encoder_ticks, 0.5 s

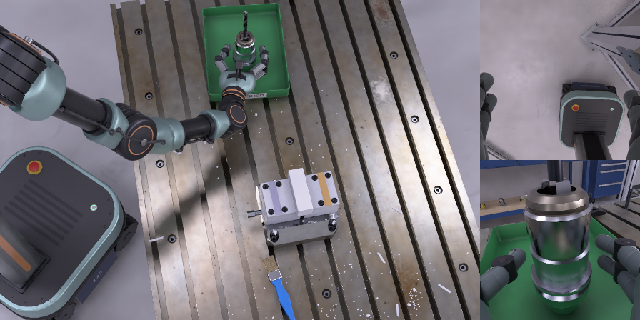R joints 15 21 36 133 -46 -37, 608 -356 74, 89 40 -22, 41 -91 0, 72, tips 0 -44 146, 12 43 147, -12 47 147. L joints 24 0 79 0 -103 90, 545 238 141, 0 0 -100, 0 -100 0, 126, tips 0 75 145, 12 -74 147, -12 -74 147. Torso joints 729. Camera -219 -893 1630, 33 22 -92, 56 -83 0
2218,2286,2460,3556,1521,1624,72,0,-44,146,12,43,147,-12,47,147,2323,2048,2949,2048,872,3072,126,0,75,145,12,-74,147,-12,-74,147,729

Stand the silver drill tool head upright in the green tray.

2171,2303,2518,3567,1530,1642,78,0,-48,146,12,47,147,-12,48,147,2323,2048,2951,2048,871,3072,126,0,75,145,12,-74,147,-12,-74,147,729
